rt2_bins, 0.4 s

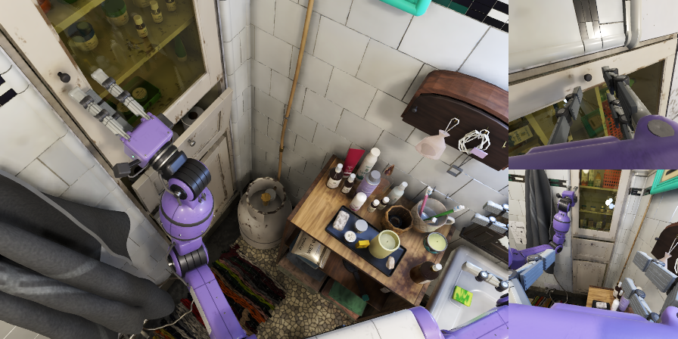R 322 -297 528, 64 76 -12, 75 -65 -11, 128. L 670 418 697, 64 63 44, -32 -30 90, 45. Camera 194 178 1224, 45 -7 -89, -15 -99 0

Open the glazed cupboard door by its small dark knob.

0 128 128 128 128 128 128 0 128 128 128 128 131 129 165
